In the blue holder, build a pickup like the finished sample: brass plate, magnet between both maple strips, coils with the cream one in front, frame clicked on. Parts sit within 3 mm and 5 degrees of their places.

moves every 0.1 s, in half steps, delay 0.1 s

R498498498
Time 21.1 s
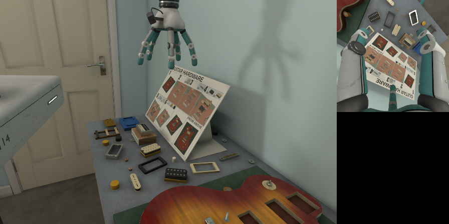C523 R499523413500600500485500599158t500410647i585472647m553573647r447573647l415472647e435421344

Ri502499499l498499499
Ri510497495l490497495
Ri519494489l481494489
Ri518494489l482494489
Ri516495489l484495489
Ri512496491l488496491
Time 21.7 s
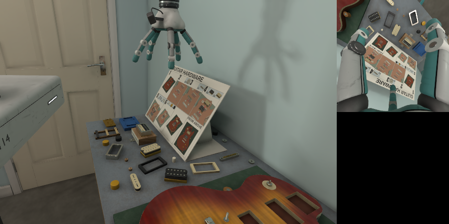C523 R499523413500600500485500599158t500410647i603466637m553573647r447573647l397466637e435421344

hold
hold
R496498498
R490498501500504500500t500504500m498497500r502497500
R479498510500508500500t500507500m496494500r504494500
R458500527500518498500t500510500m494492500r506492500
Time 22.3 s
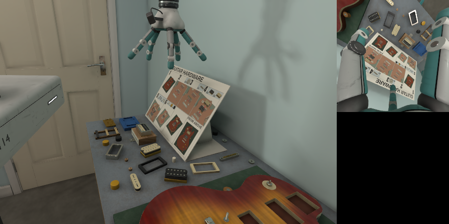C523 R499523414500600500486500599158t500411647i613463629m552572647r448572647l387463629e435421344

R436504543500528498500t500510500m494492500r506492500
R415516555500540498500t500509500m494492500r506492500
R402534564500550500500t500507500m494491500r506491500
R396556570502558500500t500505500m494491500r506491500
R394576572502562498500t500505500m494491500r506491500
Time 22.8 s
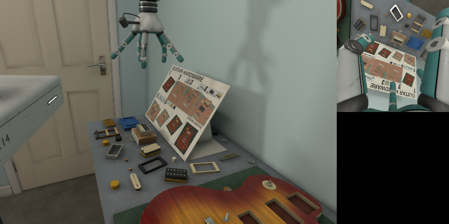C523 R481527426501600499516501599131t500426647i613463629m543559647r457559647l387463629e431422348

R394596572500564498500t500506500m494491500r507491500
R394608572500562498500t500507500m493491500r507491500
R396612572500558500500t500508500m493491500r507491500
R402612568502552500500t500508500m493491500r507491500
R417614555502542500500t500508500m493491500r507491500
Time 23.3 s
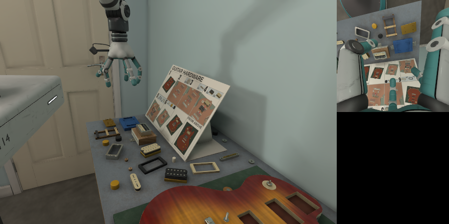C523 R453553446503600497567500574103t500436647i613463629m533546647r467546647l387463629e427431368

R434610543502530500500t500508500m493491497r507491497
R460598527502518500500t500509500m493490493r507490493
R481584512502508500500t500510500m493490490r507490490
R496562502t500510499m497495494r503495494
R500540500t500511495m498497495r502497495
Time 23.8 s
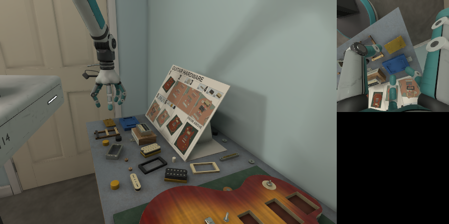C523 R438581457503600496583500556069t500449647i613463629m523531641r478531641l387463629e424447386

R500518498t500511492
R500506498t500508493m499499498r501499498
Rt500510499i498501501m495493496r505493496l502501501
Rt500500499i500501500m500501500r500501500l500501500
Rt500502496i501500499m500501500r500501500l499500499
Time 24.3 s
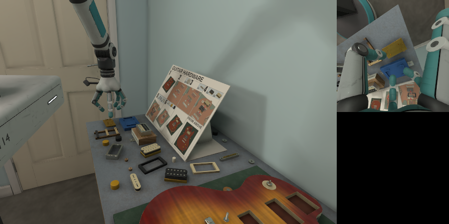C523 R438586457502600497583500556052t500465640i612463630m520527635r481527635l388463630e425450389

R498498498500502500500t500499496m502503501r498503501
Rt500500497m501502501r498502501
Rm501501501r499501501
hold
hold
hold
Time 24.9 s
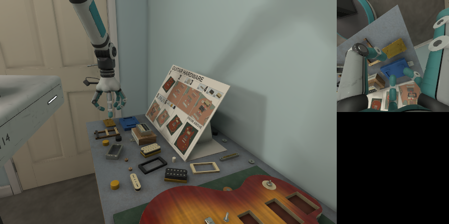C523 R437586457502600497584500555053t500465636i613464629m520528636r480528636l387464629e425450389

R500498496
R500496496
R500496496
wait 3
R492506501
R484514505
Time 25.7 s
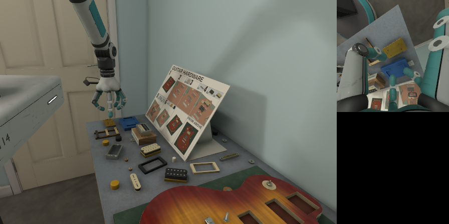C523 R438586457502600497584500555053t500465636i613464629m520528636r480528636l387464629e425450389

R486530505
R492544501
R498556500
R500558500
R500550498
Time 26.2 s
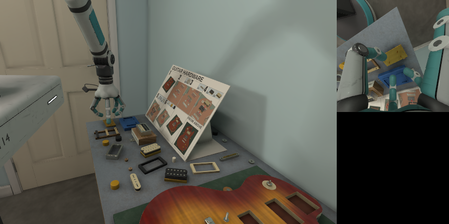C523 R435596458502600497584500555053t500465636i613464629m520528636r480528636l387464629e424456393

R498538498
R498522496
R500510496
R500506496
hold
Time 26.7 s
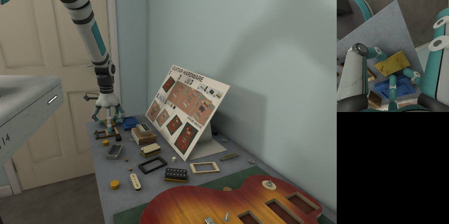C523 R435605458502600497584499555053t500465636i613464629m520527635r480528636l387464629e424462397

Rt500502498m499499498r501499498
Rt500506497m497496498r503496497
hold
Rt500502499m497496500r503497499
Rt500497501m501500500r503496499
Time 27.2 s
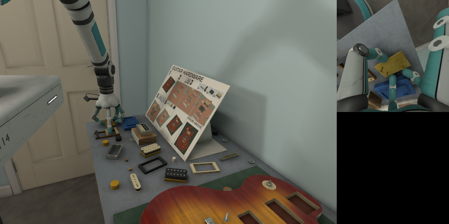C523 R435605458503600497584499555046t500469633i613464629m518525633r481525633l387464629e424462397

R498500496500500502500t500498501m500499499r501499499
Rt500502499i497501503m499498498r501498498l503501503
Ri494502505m498497498r502497498l506502505
Rt500504498
Rt500503499i494502505l506502505
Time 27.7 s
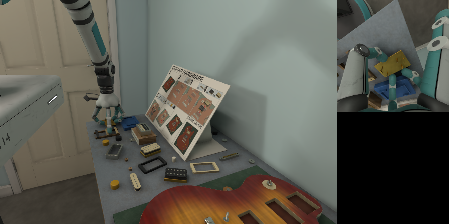C523 R435605458502600497584500555045t500468634i611464631m517524632r483524632l389464631e424462397

Ri494502505l506502505
Ri494502505l506502505
Ri494502504l506502504
hold
hold
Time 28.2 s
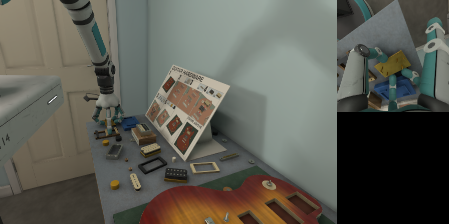C523 R435605458502600497584500555044t500469633i602467638m517524632r483524632l398467638e424462397

R500496496i498500501l502500501
R500490496
R500478498
R500468498t500504498i497501502m498497499r502497499l503501502
R498466498t500504497i495502503l505502503
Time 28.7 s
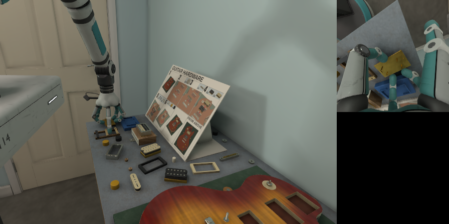C523 R435603458502600497583500555043t500468634i599468640m517523632r484523632l401468640e424461396

R498470498t500505497i494502503r502496499l506502503
R500480498i494502503l505502503
R500488498m498496498r501496498l504501502
hold
Ri498501501l503501501
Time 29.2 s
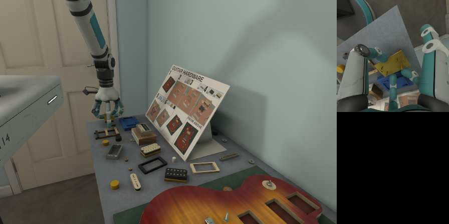C523 R435597458502600497584500555043t500468634i592470644m516523632r484523632l408470644e424457394

hold
hold
R510486499
R524472500500502498500
R548462500502506496500
R570460500502508494500
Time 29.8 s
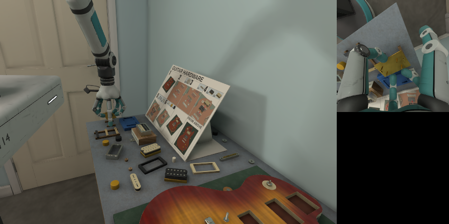C523 R437595458502600497584500554043t500468634i590471645m516523632r484523632l411471645e425455393

R586474501502510494500
R586494503502510494500
R566518501500506494500m499496498r500495498
R538532499500504496500
R516538499
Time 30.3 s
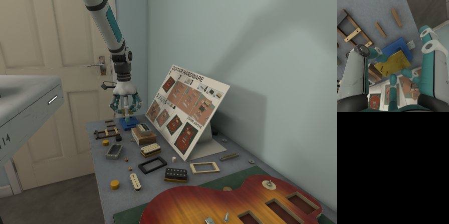C523 R457591459507600498588495548043t500468634i590471645m516523632r484523632l411471645e433455391

R504534498
R498520498
R498508498
hold
hold
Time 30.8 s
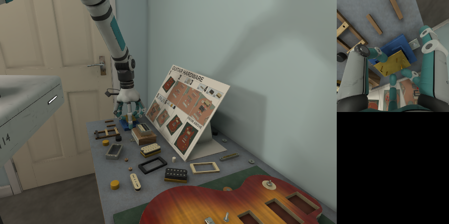C523 R460598459508600498588494547043t500468634i590471645m516523632r484523632l410470644e435461394

hold
R498502498
R498504498504500498500
R498508496
R498512498
R500512498
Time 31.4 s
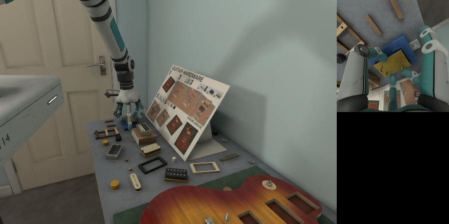C523 R460599459509600499588493546043t500468634i590471645m516523632r484523632l409468643e435461394

R500508498
R500506498
R500506498m500495498r499495498
hold
hold
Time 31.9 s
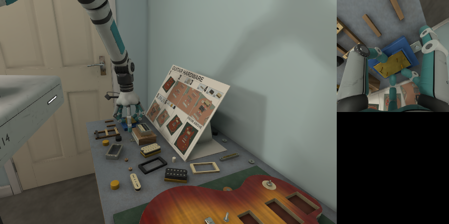C523 R459602459508600499588493546042t500468633i590471645m516523632r484522631l409468644e435462395

hold
Rt500502499m500497499r500498500l501501501
Rt500501500m499500500r500499500l500500501
Rt500499501m500501500r500501500l500501500
Rm501501500r499501500l500501500
Rt500498502r499501500l499501499
Rt500498503m502501500r499501500l500501500
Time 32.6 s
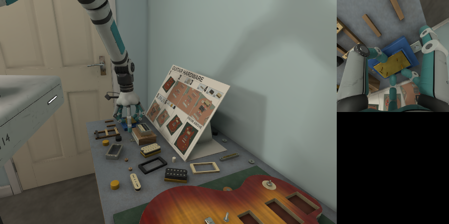C523 R459602459508600499588493546044t500467633i590471645m516524632r484523632l409467643e435462395

Rt500498503m503503501r498502501
Rt500498501
Rl501502501
R498500498t500499499m502502501
Rt500500498
